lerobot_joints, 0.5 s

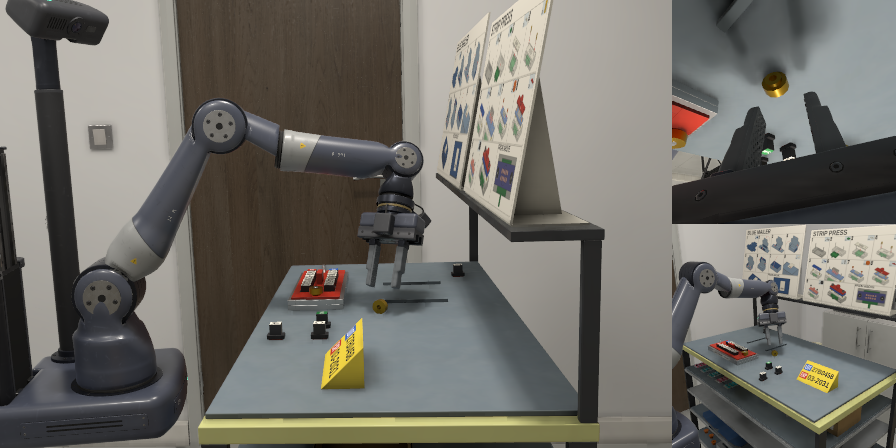R joints 1 42 57 -21 95 -55, 555 -90 66, -24 -35 -90, 81 -58 1, 38. Torso joints 363. Base. Camera 351 -1225 342, 11 98 -15, 99 -11 -4
{"j1.pos": 1.3, "j2.pos": 41.8, "j3.pos": 56.9, "j4.pos": -21.0, "j5.pos": 95.4, "j6.pos": -55.1, "grip.pos": 35, "t1.pos": 362.8, "forward.pos": 0.0, "left.pos": 0.0, "turn_left.pos": 0.0}

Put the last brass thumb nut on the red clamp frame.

{"j1.pos": 17.8, "j2.pos": 30.2, "j3.pos": 72.9, "j4.pos": 15.3, "j5.pos": 72.7, "j6.pos": -76.2, "grip.pos": 35, "t1.pos": 362.7, "forward.pos": 0.0, "left.pos": 0.0, "turn_left.pos": 0.0}
